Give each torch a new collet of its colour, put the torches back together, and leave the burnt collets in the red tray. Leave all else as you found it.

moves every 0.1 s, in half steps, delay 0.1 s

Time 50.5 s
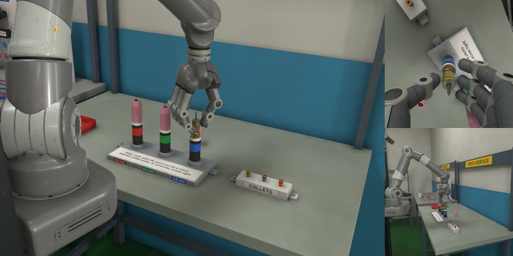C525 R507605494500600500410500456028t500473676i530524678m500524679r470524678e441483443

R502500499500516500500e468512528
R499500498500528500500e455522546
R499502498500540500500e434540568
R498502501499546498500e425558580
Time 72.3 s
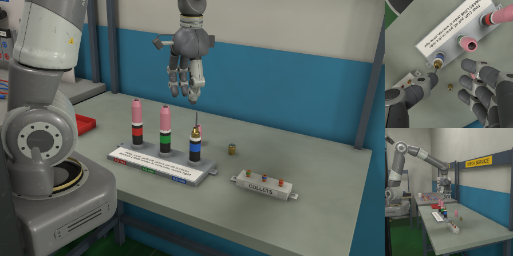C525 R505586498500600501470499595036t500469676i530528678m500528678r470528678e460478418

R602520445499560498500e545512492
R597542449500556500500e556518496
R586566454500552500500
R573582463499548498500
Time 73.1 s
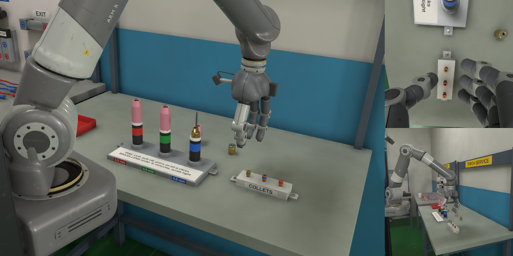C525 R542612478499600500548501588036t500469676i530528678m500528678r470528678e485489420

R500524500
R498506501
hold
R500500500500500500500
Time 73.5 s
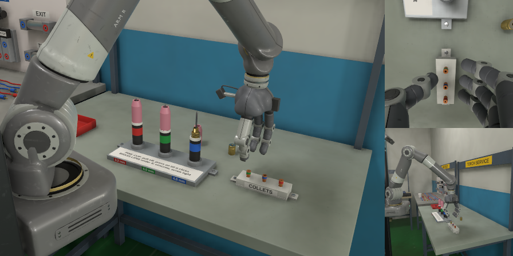C525 R543616477500600500548500588036t500469676i530528678m500528678r470528678e486489421

R502502499t500505500i500497500m500495500r500496500
R514506492500498500500i500496500r500495500
R528512480i500496500
R543520471500496500500t500502499i500499500r500499499
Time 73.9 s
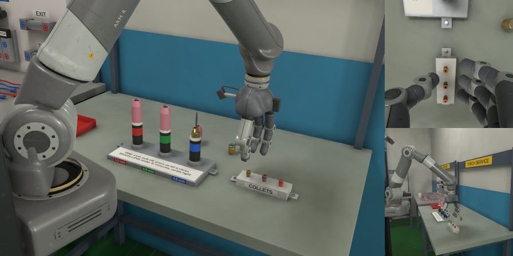C525 R545617476500600500547500588028t500473676i530526678m500524678r470525678e488491420

R551530467500494500500t500505498i500498500m500497499r500498499
R539542475t500501500m500499500r500499500
R520548487
R506542495m500501500
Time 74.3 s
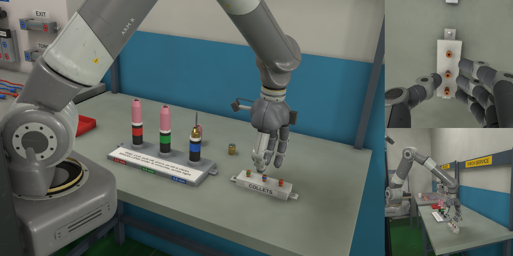C525 R554625470500600500545500589023t500476675i530523678m500522678r470523678e496496420

R500530500
R498514501
hold
R500500500
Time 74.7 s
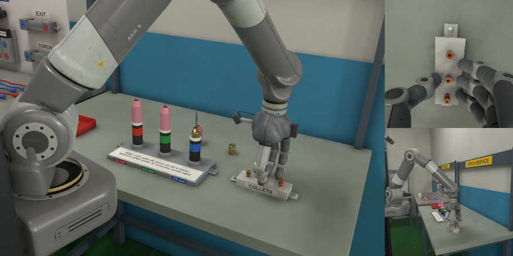C525 R555630470500600500545500589025t500475676i530523678m500523678r470523678e498497421

hold
R500500500t500503501m500498501
hold
Rt500504500
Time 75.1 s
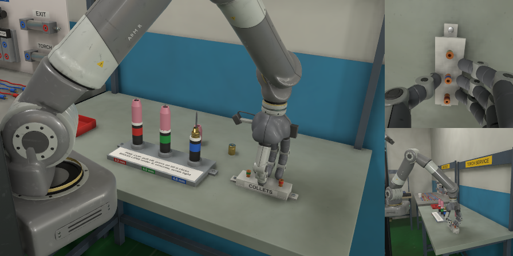C525 R555631470500600500545500589023t500476676i530523678m500523679r470523678e498497421

Rt500505499m500497500
Rt500505499m500497500
Rt500505500m500497500
Rt500503500m500496499
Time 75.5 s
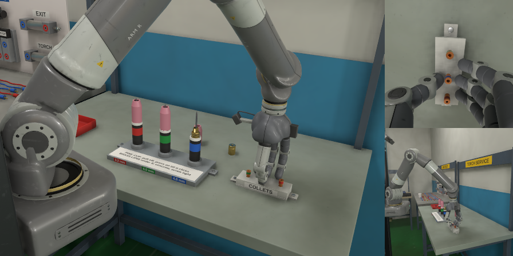C525 R555630470500600500545500589015t500481676i530523678m500519679r470523678e498497421

Rm500496499
Rm500496499
hold
Rt500501500m500497500
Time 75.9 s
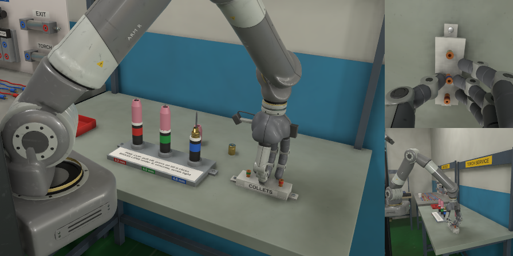C525 R555630470500600500545500589010t500483676i530523678m500516678r470523678e498497421

Rt500502499
Rt500503499m500497500
Rm500496499
Rt500504499m500495498
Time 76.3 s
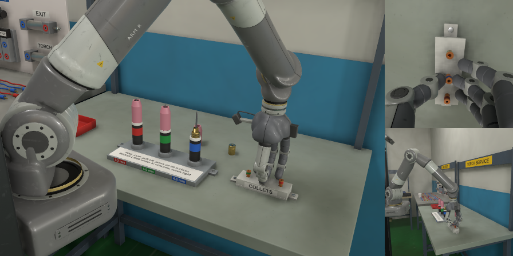C525 R555630470500600500545500589009t500483676i530523678m500515679r470523678e498497421

R500498500m500494498
R500490500
R500480500
R500464500
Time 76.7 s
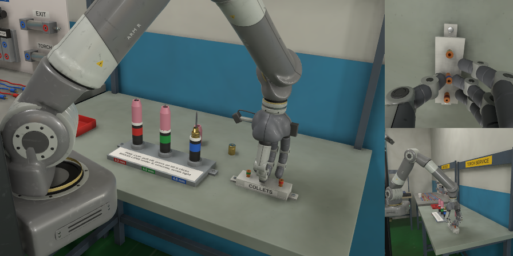C525 R555629470500600500545500589008t500483676i530523678m500515679r470523678e497497420

R500454500
R500452500
R499458498e484488487
R500476500
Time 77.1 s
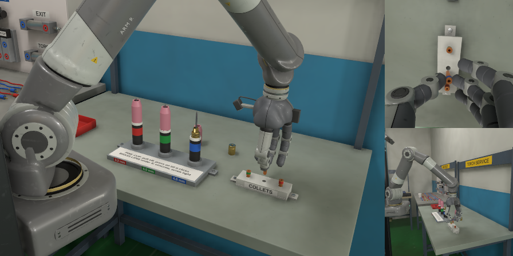C525 R554619470500600500545500589008t500483676i530523678m500515679r470523678e493493419

R500492500
hold
hold
R490486503500488500500
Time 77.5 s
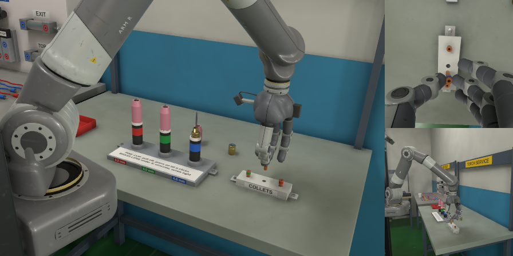C525 R554617470500600500545500589008t500483676i530523678m500515679r470523678e492492418

R479468509500472500500
R465444517502450499500
R455430523503430500500
R452426523503416500500
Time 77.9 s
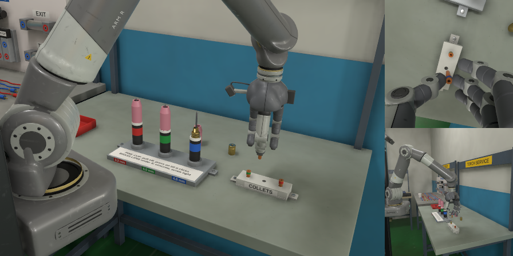C525 R547606473500600501510499600008t500483676i530523678m500515679r470523678e484487415

R455430523503408500500
R456434522501406502500
R455438523502406503500
R450446527502406503500
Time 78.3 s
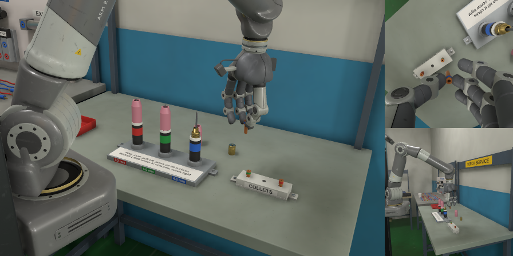C525 R537591479499600503442497581008t500483676i530523678m500515679r470523678e475483411

R444454529502406503500
R435468534501406504500e488494494
R426482538501406504500
R423492541501412504500
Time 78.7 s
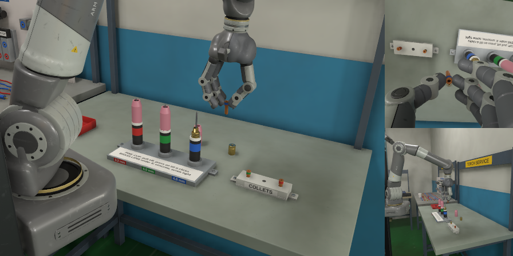C525 R523584486495600502403495522008t500483676i530523678m500515679r470523678e470481410

R423498541500422503500
R436500533500444503500
R456500522500466503500
R479500509501484502500
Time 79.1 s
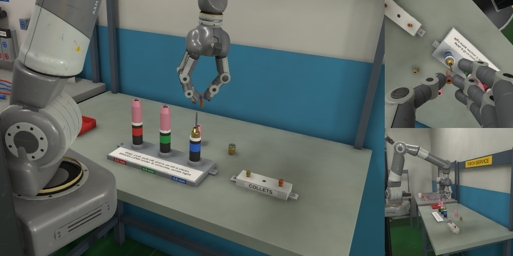C525 R510583493493600499402493480008t500483676i530523678m500515679r470523678e469481412

R494500502
R500500500
hold
hold
